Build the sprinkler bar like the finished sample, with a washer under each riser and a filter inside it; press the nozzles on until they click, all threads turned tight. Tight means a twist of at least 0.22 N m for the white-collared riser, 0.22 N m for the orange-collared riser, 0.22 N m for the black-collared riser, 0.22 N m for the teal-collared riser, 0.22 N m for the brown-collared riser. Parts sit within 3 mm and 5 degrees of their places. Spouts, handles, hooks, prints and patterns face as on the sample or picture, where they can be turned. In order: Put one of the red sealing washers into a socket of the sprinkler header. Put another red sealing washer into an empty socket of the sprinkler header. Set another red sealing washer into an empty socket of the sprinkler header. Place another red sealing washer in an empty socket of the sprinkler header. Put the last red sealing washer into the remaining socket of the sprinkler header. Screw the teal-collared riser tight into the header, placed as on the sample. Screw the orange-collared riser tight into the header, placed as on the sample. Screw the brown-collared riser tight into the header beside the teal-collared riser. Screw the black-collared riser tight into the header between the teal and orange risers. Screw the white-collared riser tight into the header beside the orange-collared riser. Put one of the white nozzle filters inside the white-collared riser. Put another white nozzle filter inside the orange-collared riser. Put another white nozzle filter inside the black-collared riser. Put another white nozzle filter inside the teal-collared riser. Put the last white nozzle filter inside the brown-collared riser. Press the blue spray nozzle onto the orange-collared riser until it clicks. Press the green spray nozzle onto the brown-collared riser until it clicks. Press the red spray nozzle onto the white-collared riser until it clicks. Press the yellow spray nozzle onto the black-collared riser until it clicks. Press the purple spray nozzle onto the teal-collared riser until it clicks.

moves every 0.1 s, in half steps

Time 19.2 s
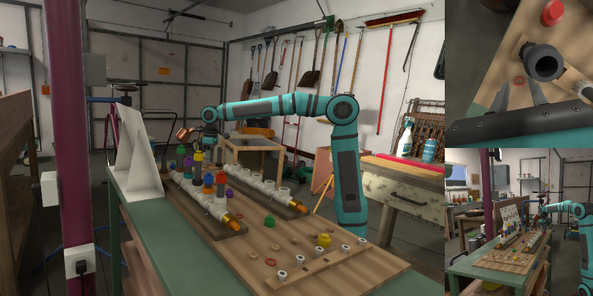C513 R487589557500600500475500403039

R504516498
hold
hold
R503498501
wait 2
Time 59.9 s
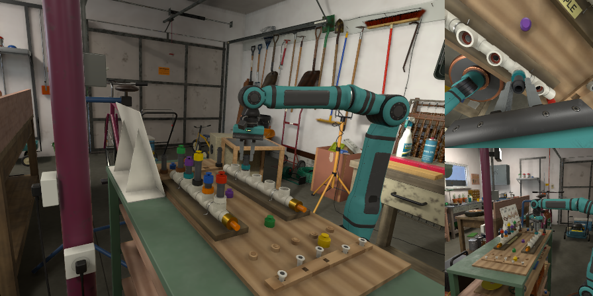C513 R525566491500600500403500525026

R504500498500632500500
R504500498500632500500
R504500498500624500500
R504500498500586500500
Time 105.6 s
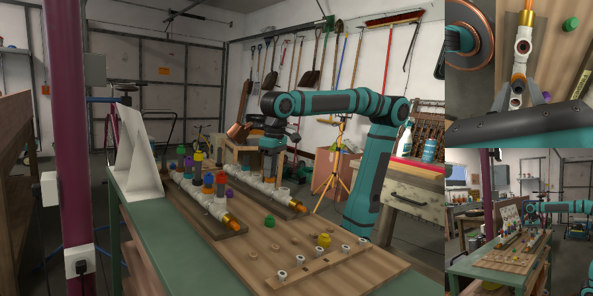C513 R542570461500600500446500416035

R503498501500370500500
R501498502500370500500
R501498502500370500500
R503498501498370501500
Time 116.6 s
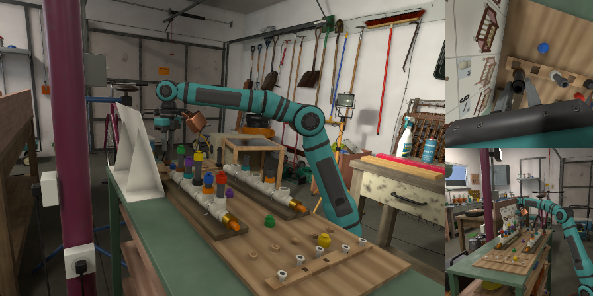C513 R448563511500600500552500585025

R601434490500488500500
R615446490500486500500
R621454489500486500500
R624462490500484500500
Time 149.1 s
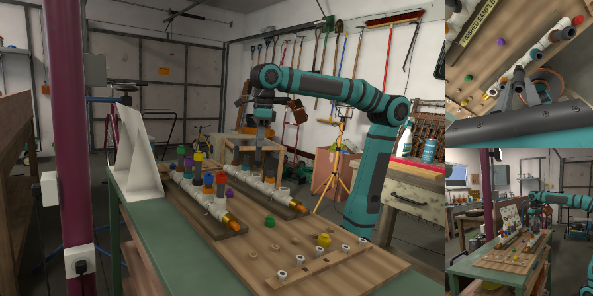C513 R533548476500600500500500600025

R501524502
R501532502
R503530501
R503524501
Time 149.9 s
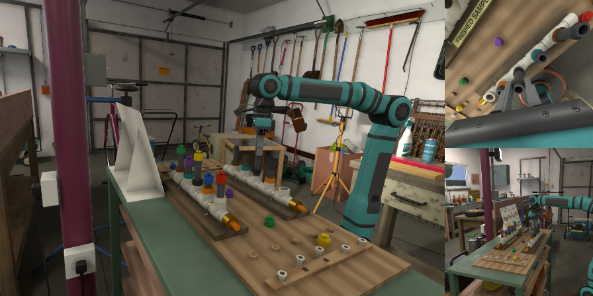C513 R533556476499600500500500600025

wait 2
R503502501
R503500501
R501500502
hold
R505502502
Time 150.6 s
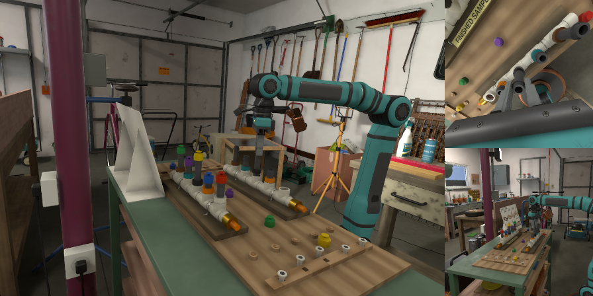C513 R533556476500600500500500600025

R506504499
R504504498
R499502498
R497502499
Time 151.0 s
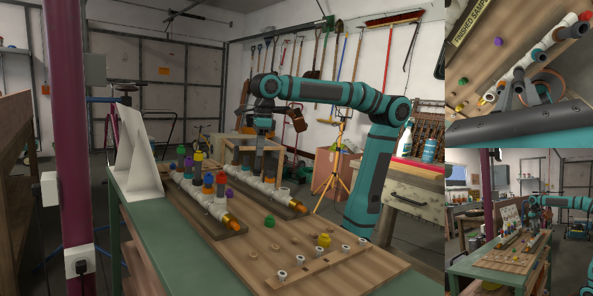C513 R533556476499600501500499600025

R496504500
R499504503
R499504503
R500504504
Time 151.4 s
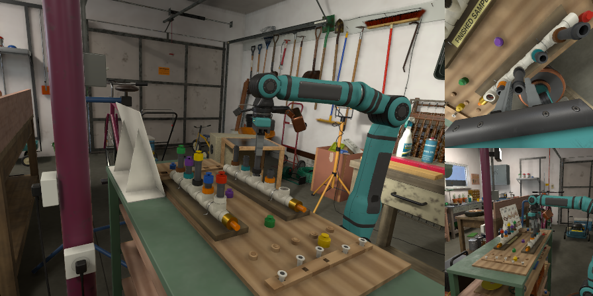C513 R533556476500600500500500600025

R503504505
hold
R504502505
hold
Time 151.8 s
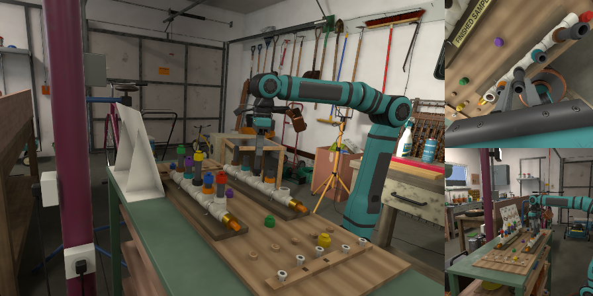C513 R533556476499600499500501600025

R505504502
R507504501
hold
R505502497
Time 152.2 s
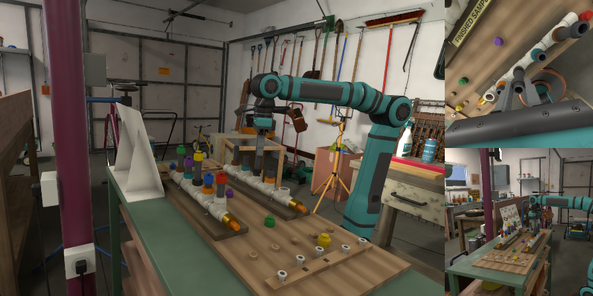C513 R534556476499600500500500600025

hold
R501504497
R500504496
hold
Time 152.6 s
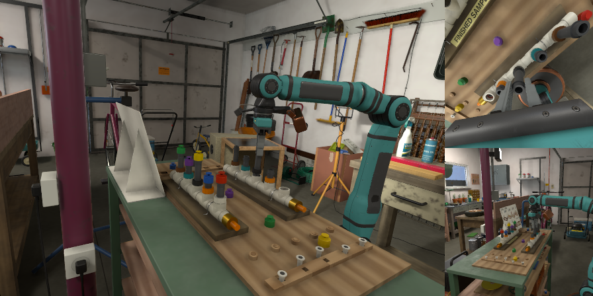C513 R534556476500600501500499600025

R498502496
hold
R500502500
R504502503
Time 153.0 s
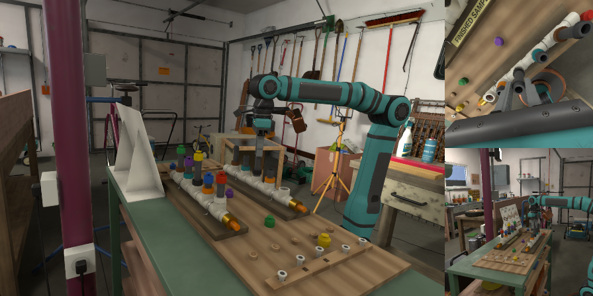C513 R533557476500600500500500600025

R505500502500502500500
R503500501
R503502501501500497500
R503504501499500498500
R502506499
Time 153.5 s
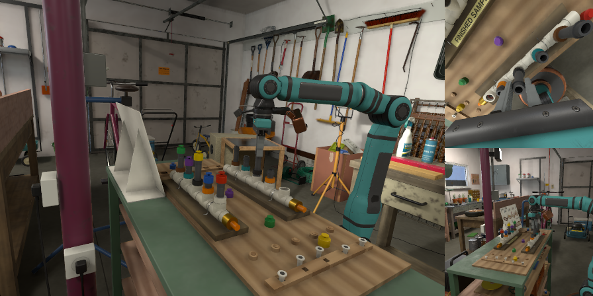C513 R533557476500600500500500600025

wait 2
R502504499
R503504501
hold
R502502499
hold
R500504500
R504504503
hold
R504502500
R504502498
hold
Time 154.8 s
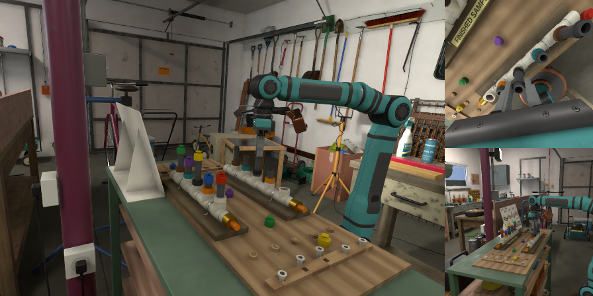C513 R533557476500600500501500600025

R504504498
R503504496
R501502497
hold
R499504498
hold
R497502499
R498502501
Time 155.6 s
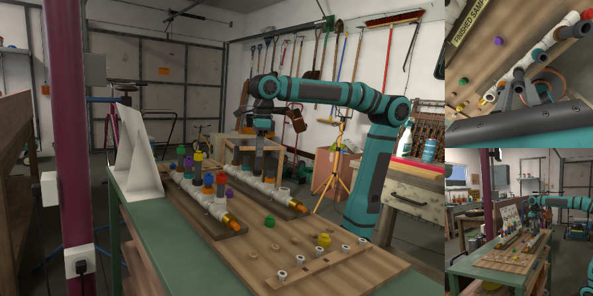C513 R533557476501600500501500600025

R499504503
R502504504
hold
R502502504
R503502505
R504502505
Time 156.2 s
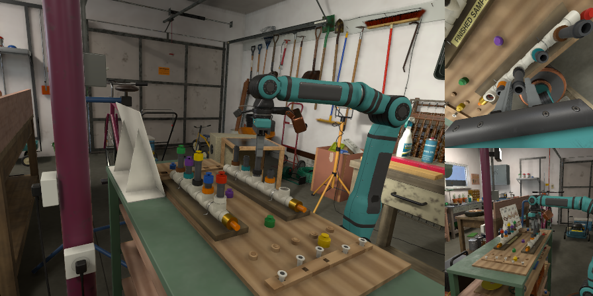C513 R533557476501600499501501600025

hold
R506504504
R508504503
R507502501
hold
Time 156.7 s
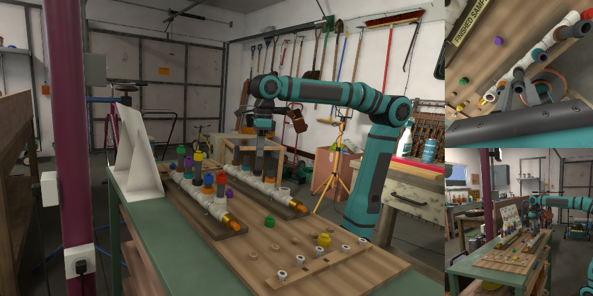C513 R534557476500600499501501600025

R505504497501500497500
R505502497
R505502496
R506502495
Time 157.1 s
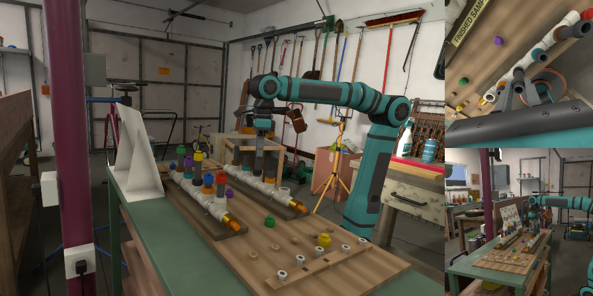C513 R533557476500600500501500600025

R506502493
R504502494
R502504495
R499504498
R498502501
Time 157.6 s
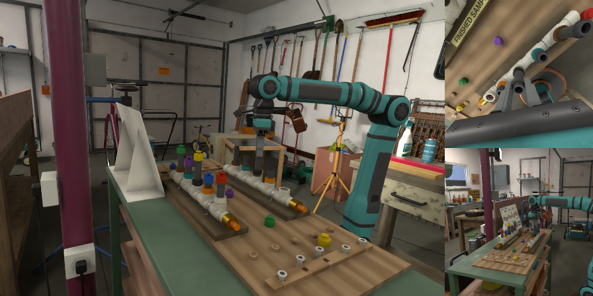C513 R533557476501600500501500600025

R497502504
R497504504
R500504504
R501504506
R503502505
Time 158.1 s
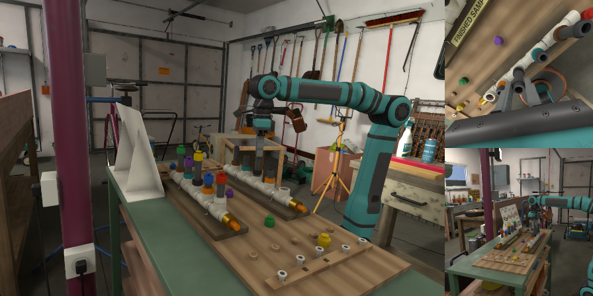C513 R533557476501600499501501600025

R504504505
R502502504
R498502505
R497504508500502500500
hold
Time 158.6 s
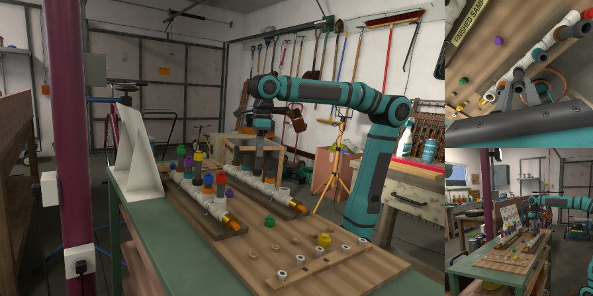C513 R533557476501600499501501600025

R501498502500500500500
hold
hold
hold
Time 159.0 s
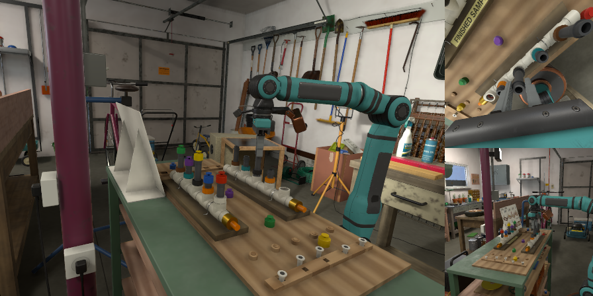C513 R533557476501600499501501600025

hold
R500498504500544500500
R500498504500590500500
R500500504501622502500
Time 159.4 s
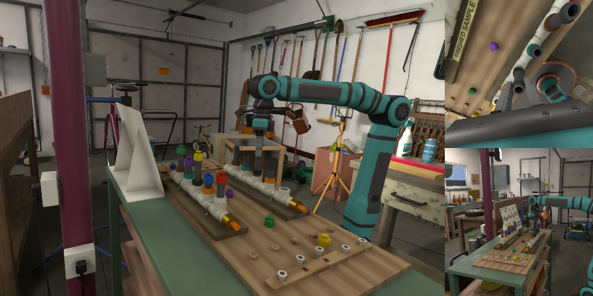C513 R533557476501600499533501594025

R500500504503630501500
R500500504503632501500
R500500504503632501500
R500500504503632501500
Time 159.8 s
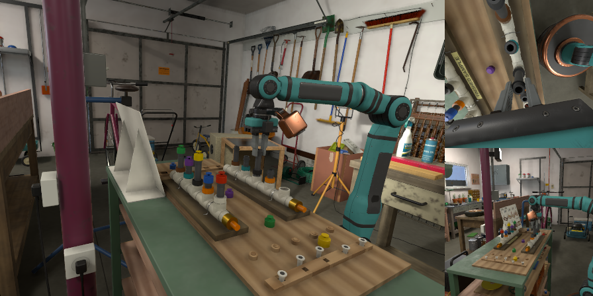C513 R533557476500600499591500541025

R503500505502632499500
R503500505500632500500
R502500504500632500500
R502500504500632500500
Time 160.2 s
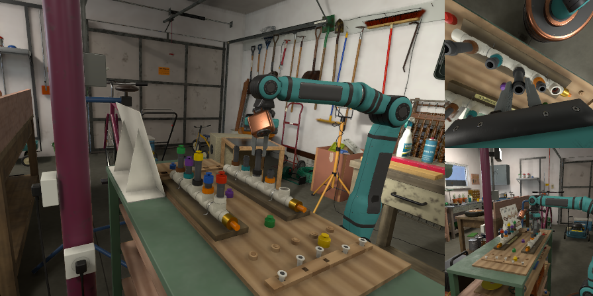C513 R533557476500600500592500461025

R502500504500632500500
R502500504500632500500
R502500504500632500500
R502500504500632500500
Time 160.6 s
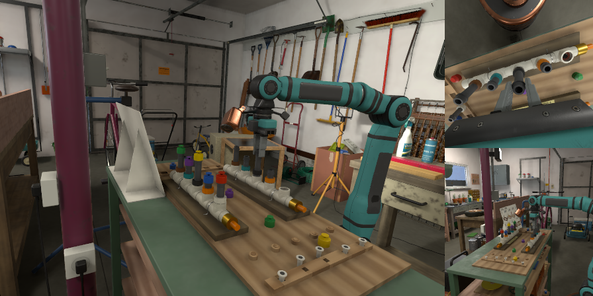C513 R533557476500600500534500406025

R502500504499632498500
R502500504499630498500
R501500502500630500500
R501500502500632500500
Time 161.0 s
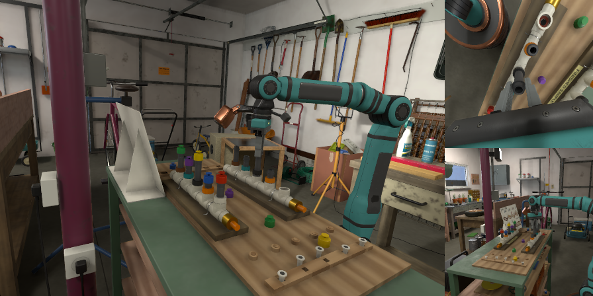C513 R533557476500600500456500410025

R501500502500632500500
R501500502500632500500
R501500502500632500500
R501500502500632500500
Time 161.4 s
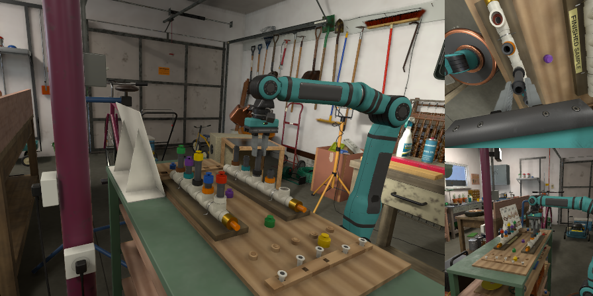C513 R533557476500600500404500471025

R501500502500632500500
R501500502500632500500
R501500502500632500500
R499500503500632500500
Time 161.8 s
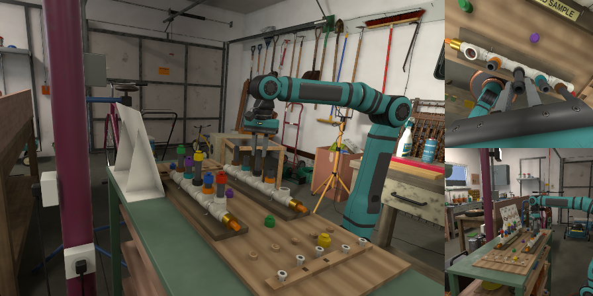C513 R533557476500600500414500550025

R499500503500624500500
R499500503500586500500
R499500503500544500500
hold
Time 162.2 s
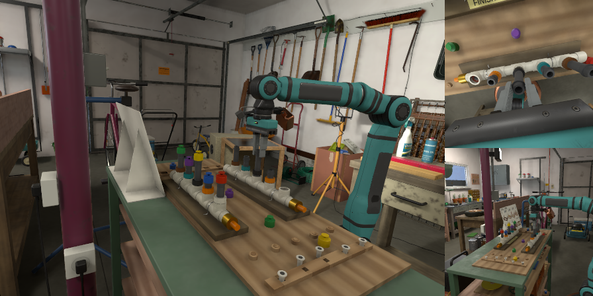C513 R533557476500600500447500585025

hold
hold
R501498502
hold
hold
hold
R503498501
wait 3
R501498502500492500510
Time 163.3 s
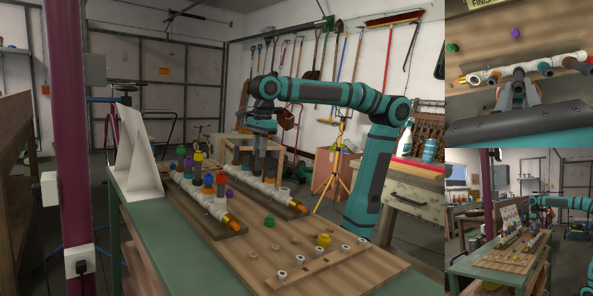C513 R533557476500600500447500585025

R501498502500456500500
R501498502500416500500
R501498502500386500500
R503498501500374500500
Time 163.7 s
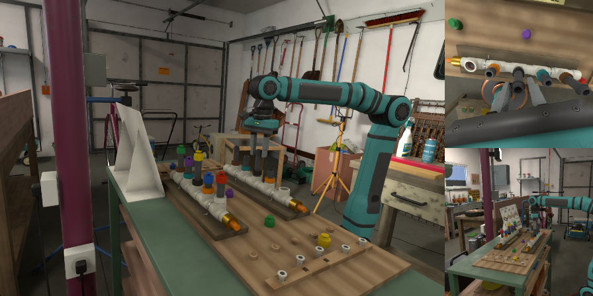C513 R533557476500600500417500556035

R503498501500370500500
R503498501501370502500
R503498501501370502500
R503498501501370502500
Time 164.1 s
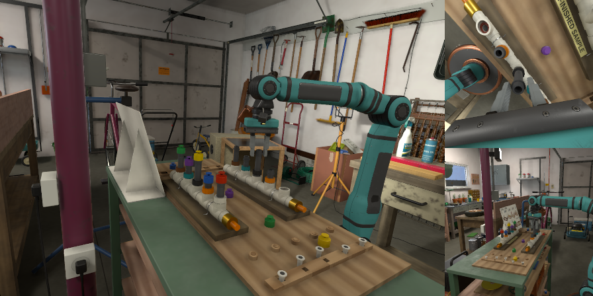C513 R533557476500600500402500478035

R503498501500368500500
R502498499498370501500
R502498499498370501500
R503498501498370501500
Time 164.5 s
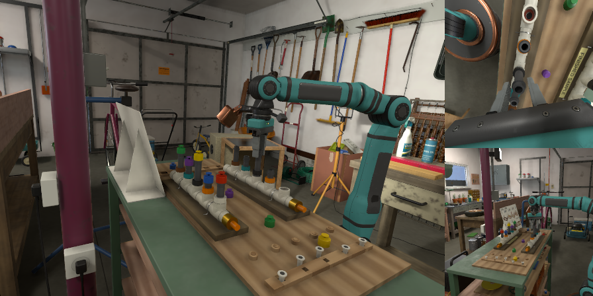C513 R533557476500600500449500414035

R503498501500370500500
R503498501500370500500
R503496501498370501500
R503496501498370501500
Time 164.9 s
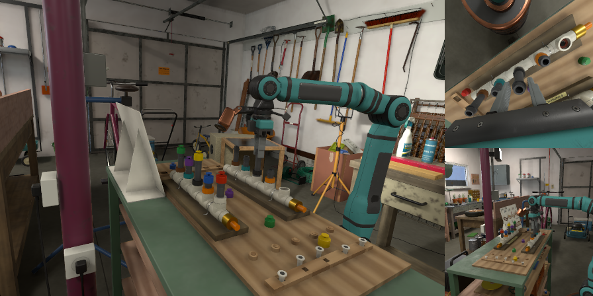C513 R533557476500600500528500404035

R501498502498370501500
R501498502500370500500
R501498502500370500500
R503498501500370500500
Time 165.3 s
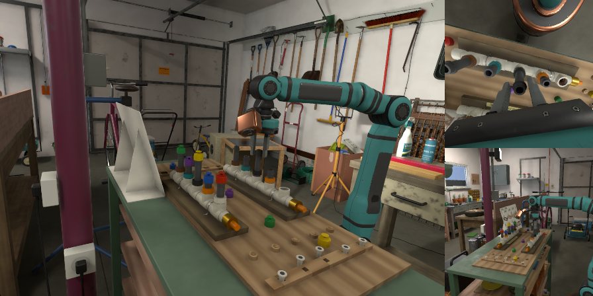C513 R533557476500600500589500455035

R502498499500370500500
R502498499500370500500
R502498499499370498500
R503498501499374498500
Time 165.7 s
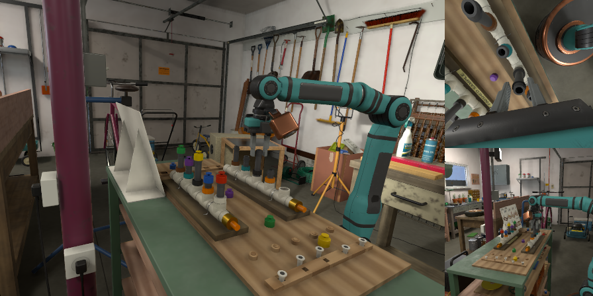C513 R533557476499600500594501534035

R501498502500410500500
R503498501500454500500
R503498501
hold
